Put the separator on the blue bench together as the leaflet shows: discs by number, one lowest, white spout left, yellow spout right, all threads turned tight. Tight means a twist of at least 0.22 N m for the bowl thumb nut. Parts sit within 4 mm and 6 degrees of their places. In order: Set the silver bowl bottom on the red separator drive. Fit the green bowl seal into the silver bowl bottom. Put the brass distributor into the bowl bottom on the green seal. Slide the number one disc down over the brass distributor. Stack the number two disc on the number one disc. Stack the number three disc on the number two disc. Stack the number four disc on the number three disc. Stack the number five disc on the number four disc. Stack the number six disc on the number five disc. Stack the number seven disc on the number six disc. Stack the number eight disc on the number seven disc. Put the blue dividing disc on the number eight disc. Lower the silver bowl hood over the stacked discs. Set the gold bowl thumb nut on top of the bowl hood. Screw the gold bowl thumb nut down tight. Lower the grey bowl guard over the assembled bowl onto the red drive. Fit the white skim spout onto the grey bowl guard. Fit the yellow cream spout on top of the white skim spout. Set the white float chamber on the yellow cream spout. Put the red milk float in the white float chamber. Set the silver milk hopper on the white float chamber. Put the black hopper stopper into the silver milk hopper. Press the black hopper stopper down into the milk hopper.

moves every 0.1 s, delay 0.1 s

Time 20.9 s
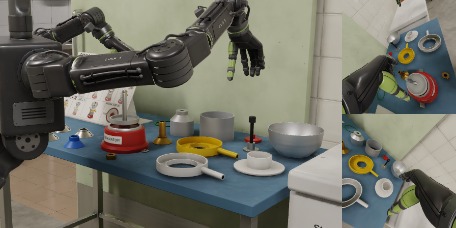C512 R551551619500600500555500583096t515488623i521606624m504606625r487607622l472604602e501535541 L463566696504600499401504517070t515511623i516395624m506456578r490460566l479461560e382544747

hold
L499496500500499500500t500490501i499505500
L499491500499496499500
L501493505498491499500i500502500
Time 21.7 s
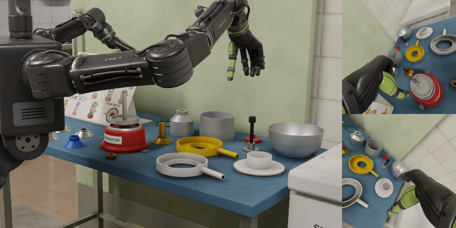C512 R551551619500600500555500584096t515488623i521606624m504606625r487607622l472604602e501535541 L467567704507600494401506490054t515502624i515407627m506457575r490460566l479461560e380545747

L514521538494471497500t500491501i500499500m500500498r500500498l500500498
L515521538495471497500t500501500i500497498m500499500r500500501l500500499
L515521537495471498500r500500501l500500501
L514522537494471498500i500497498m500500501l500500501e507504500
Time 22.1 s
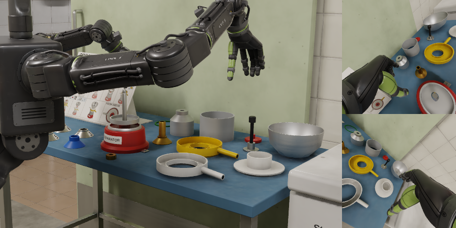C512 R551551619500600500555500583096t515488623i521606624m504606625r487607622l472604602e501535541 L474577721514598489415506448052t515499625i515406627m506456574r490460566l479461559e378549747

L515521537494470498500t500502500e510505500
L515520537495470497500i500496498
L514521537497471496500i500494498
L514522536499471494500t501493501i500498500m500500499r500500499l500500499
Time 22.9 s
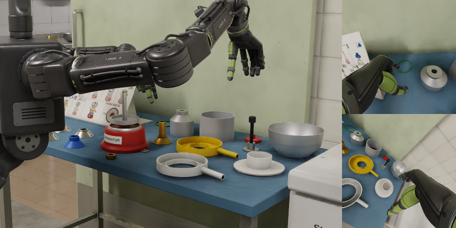C512 R551551619500600500555500583096t515488623i521606624m504606625r487607622l472604602e501535541 L488597754534594500487505401038t516488625i515413628m506457572r490460563l479461557e391557745

L515522534500471493500i499490497m500500503r500500502l500500502e533511490
L515522534500471494500i500493498e535512487
L515522534500471494500r500500501l500500501e540513483
L513520529500474494500t500502500e538510482
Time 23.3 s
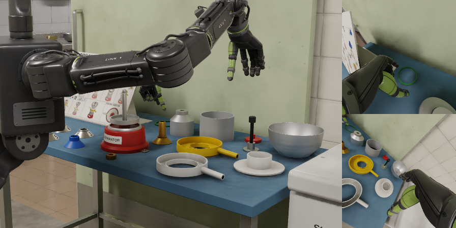C512 R551551619500600500555500583096t515488623i521606624m504606625r487607622l472604602e501535541 L495607771539591516531503405054t515500625i515405626m506457574r490460565l479461558e404562741

L509520520500478495500
L505517510500484496500
L501514503
L499510500
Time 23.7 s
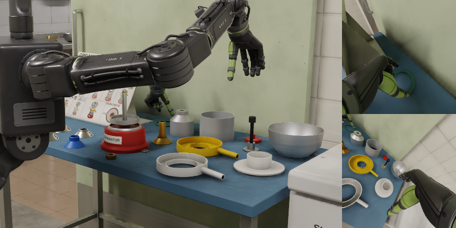C512 R551551619500600500555500584096t515488623i521606624m504606625r487607622l472604602e501535541 L499615779539588527557500418056t515502625i515405626m506457574r490460566l479461559e418567734

L499505500500499500500
hold
L500499499
hold
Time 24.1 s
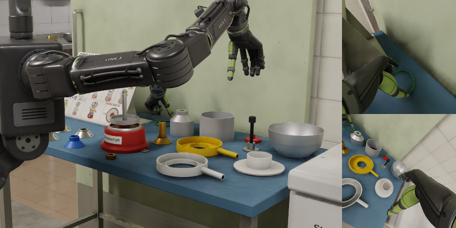C512 R551551619500600500555500583096t515488623i521606624m504606625r487607622l472604602e501535541 L498618779539588527558500418056t515502625i515405626m506457574r490460566l479461559e419568733

L499499499
hold
L498503500
L498509500
L498514499501500500500
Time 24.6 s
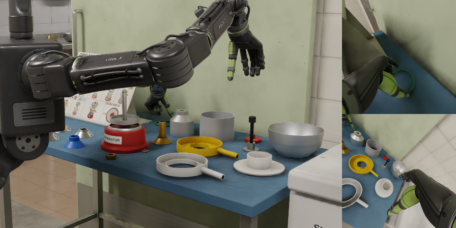C512 R551551619500600500555500583096t515488623i521606624m504606625r487607622l472604602e501535541 L498618779539588527558500418056t515502625i515405626m506457574r490460566l479461559e419568733

L499514499
L499510500
hold
hold
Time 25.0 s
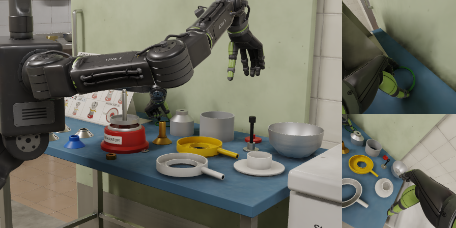C512 R551551619500600500555500583096t515488623i521606624m504606625r487607622l472604602e501535541 L498624779539588528557501418056t515502625i515405626m506457574r490460566l479461559e419571731

Lt500498500i500502500
Lt500493501i500506501m500500498r500499498l500500499
Lt500488501i500511501m500500497r500500497l501500497
Li500510501m500500497
Lt500493500m500500497r500500497l501499497
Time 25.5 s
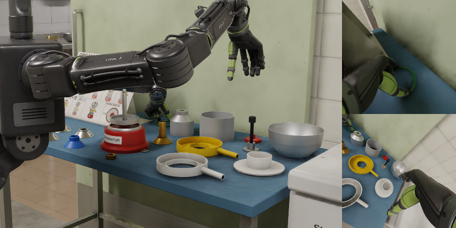C512 R551551619500600500555500584096t515488623i521606624m504606625r487607622l472604602e501535541 L498624779539588528557501418047t515496625i515411627m506456572r490460564l479461558e419571731

Lm500500497r500500497
Lm500500497r500500497l500500498
Lm500500497r500500497l500500498
Lm500500497l500500498
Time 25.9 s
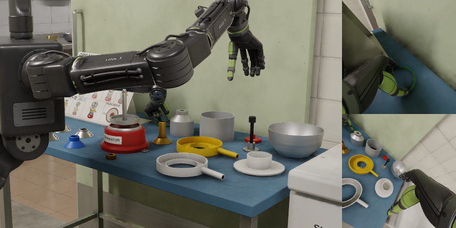C512 R551551619500600500555500583096t515488623i521606624m504606625r487607622l472604602e501535541 L498624779539588528557501418046t515495625i515411627m506456569r491460561l479460555e419571731

L499498500m500500497r500499497l500499498
L499492500m500500497l500499498
L499484499500502500500
L496475493500508500500m500499498r499499499l500499499
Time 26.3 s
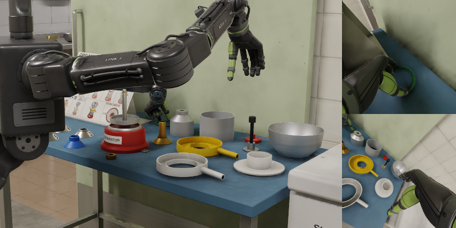C512 R551551619500600500555500583096t515488623i521606624m504606625r487607622l472604602e501535541 L498623779539588528557501418046t515495625i515411627m506456565r491459557l479459552e419571732

L492469486500514500500e473488518
L486467475500520499500r499498499e462485522
L482467465500525500500
L480467458500528500500
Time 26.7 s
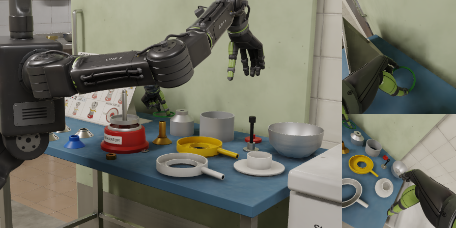C512 R551551619500600500555500584096t515488623i521606624m504606625r487607622l472604602e501535541 L495611773544588520540501409047t515495625i515411627m506455563r490458556l478458551e408566739

L480466456500530500500
L480466456500530500500
L481465455500530500500
L481465455499530500500
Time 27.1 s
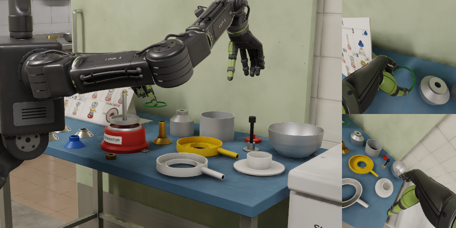C512 R551551619500600500555500583096t515488623i521606624m504606625r487607622l472604602e501535541 L487597753548588501498502400047t515495625i515411627m506455563r490457556l478458551e389560745

L481465455499530500500e469482503
L481465455500530500500e473483501
L481466455500530500500e476486500
L481465455499530500500
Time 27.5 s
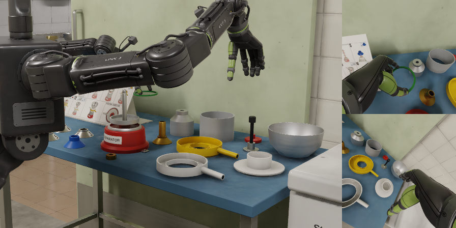C512 R551551619500600500555500584096t515488623i521606624m504606625r487607622l472604602e501535542 L478582733543588481456502410047t515495625i515411627m506455563r490457556l478458551e375553746

L481465454499531500500
L482464454500531500500
L483466455500530500500
L485475459499530500500
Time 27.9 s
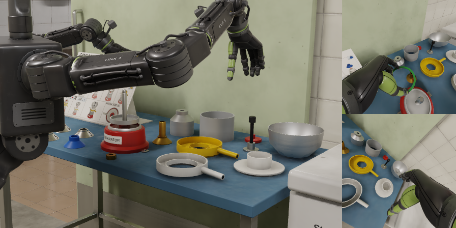C512 R551551619500600500555500584096t515488623i521606624m504606625r487607622l472604602e501535542 L470568713530588464421502438047t515495625i515411627m506455563r490457556l478458551e368548746

L487487465499530500500
L493509478499528500500
L498530491499525500500
L500536498499516500500
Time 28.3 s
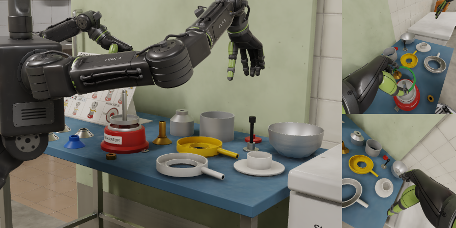C512 R551551619500600500555500584096t515488623i521606624m504606625r487607622l472604602e501535542 L464564698512589455403502477047t515495625i515411627m506455563r490457556l478458551e369548746

L500532500
L500530499
L499530499
L499530500
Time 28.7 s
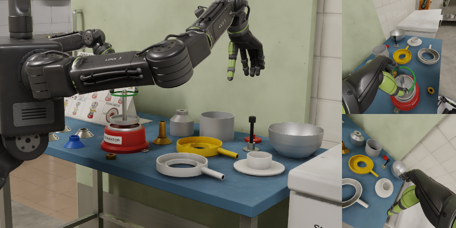C512 R551551619500600500555500584096t515488623i521606624m504606625r487607622l472604602e501535542 L464579697506588453400502491047t515495625i515411627m506455563r490457556l478458551e367552746

L500529500
L500523500
L500516499e500499500
L499508499e500497500
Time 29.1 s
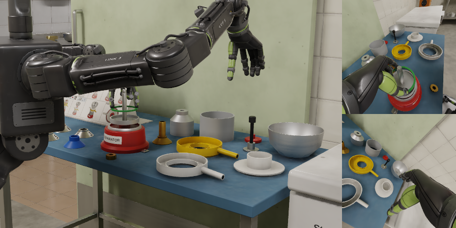C512 R551551619500600500555500583096t515488623i521606624m504606625r487607622l472604602e501535542 L464592698506588453400502491047t515495625i515411627m506455563r490457556l478458551e365555745

L499503500e499500500
hold
hold
hold
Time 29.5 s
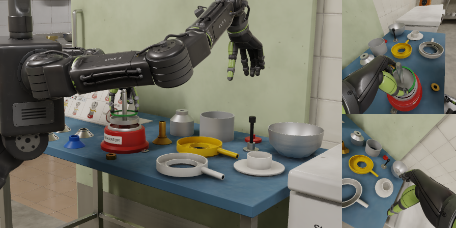C512 R551551619500600500555500584096t515488623i521606624m504606625r487607622l472604602e501535542 L464595698506588453400502490047t515495625i515411627m506455563r490457556l478458551e365554745

L500504499
L500509499501501500500
L500510499
L499508499501500500500
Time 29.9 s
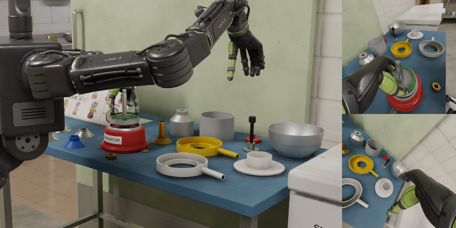C512 R551551619500600500555500583096t515488623i521606624m504606625r487607622l472604602e501535542 L464597698506589454400502491047t515495625i515411627m506455563r490457556l478458551e365555745

L499505499
hold
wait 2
Lt500497500i500503500m500500502r500501502l500501501
L499498499t500502500i500497500m500501507r500501503l500501503
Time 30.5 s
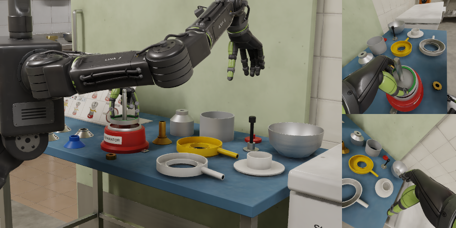C512 R551551619500600500555500584096t515488623i521606624m504606625r487607622l472604602e501535542 L464599697506589455400502491047t515495625i515411627m506455563r490457556l478458551e366556745

L499492499t500506499i500494499m500501507r500502508l501502506
L499483500i500493499m500500506r500501505
L499468500m500500506l500501503
L499455499m500500504r500500502l500500502
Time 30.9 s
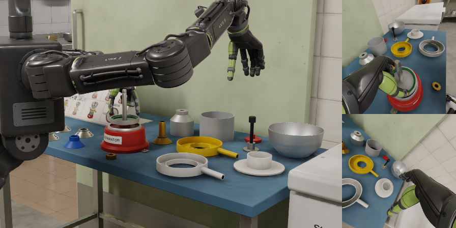C512 R551551619500600500555500583096t515488623i521606624m504606625r487607622l472604602e501535542 L464596697506589455400502491053t515500625i515406626m506456570r490459563l479460556e365555745

L499450499
L499452499r500500502l501500502
L499463500r500500502
L499477499
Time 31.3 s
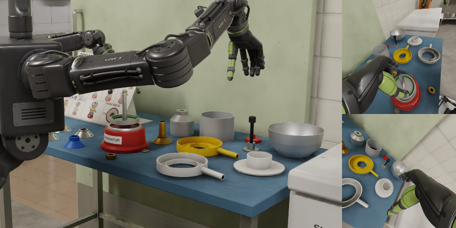C512 R551551619500600500555500584096t515488623i521606624m504606625r487607622l472604602e501535542 L464576697506589455400502491055t515501624i515404626m506456574r490459565l478461559e368551746

L499489499
hold
hold
hold
R499497499 L500497500
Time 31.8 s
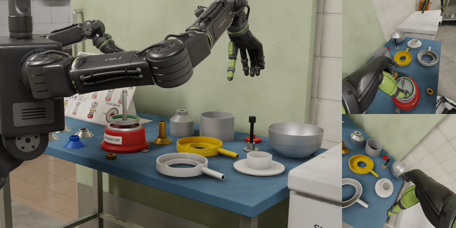C512 R551551619500600500555500584096t515488623i521606624m504606625r487607622l472604602e501535542 L464570697506589455400502491055t515501624i515404626m506456574r490459566l479461559e369550746

R499492499e500492500 L500492500e501491500
R499485500e500484500 L499485499e500483500
R499478500e500478500 L499478499500500500500e500478500
R499474499e500476501 L499474499e502477500
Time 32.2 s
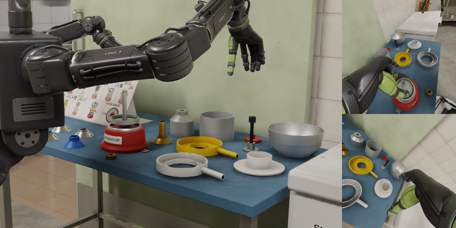C512 R551546619500600500555500583096t515488623i521606624m504606625r487607622l472604602e501531542 L464565697506589455400502491055t515501624i515404626m506456574r490459566l479461559e369546746

R499472499e500476502 L499472499e502477500
R499478499e501481502 L499478499e501481500
R499479499e501481501 L499480500e501481500
R499477500e500478501 L499478500e500479500
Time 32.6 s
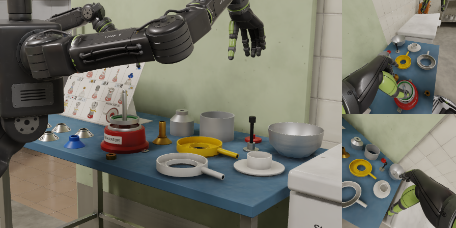C512 R551535619500600500555500584096t515488623i521606624m504606625r487607622l472604602e501521542 L464555697505589454400501491055t515501624i515404626m506456574r490459566l479461559e370537746

R499480499e500480500 L499480499e500480500
R499480499e500481500 L499480499e501481500
R499479499e500480500 L499479499e501480500
R499479500e500480501 L499479500e500480500
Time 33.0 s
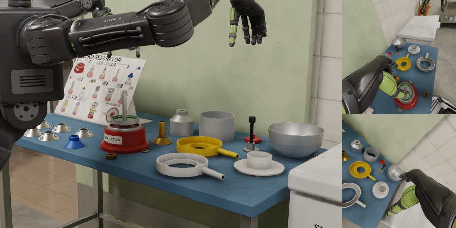C512 R551526619500600500555500583096t515488623i521606624m504606625r487607622l472604602e501512542 L464546697505589454400501491055t515501624i515404626m506456574r490459566l479461559e370528746

R499484499e500483500 L499484500e500482500
R499490499e500488499 L499490499e499486500
hold
L499499499
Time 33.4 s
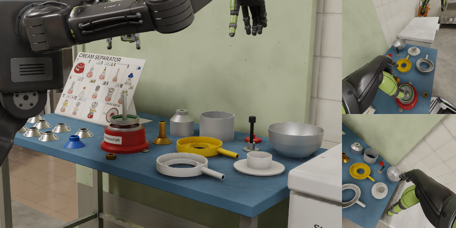C512 R551521619500600500555500583096t515488623i521606624m504606625r487607622l472604602e501505541 L464540697505589455400501491055t515501624i515404626m506456574r490459566l479461559e369520746

hold
hold
R498498500
B500500503
B499500510
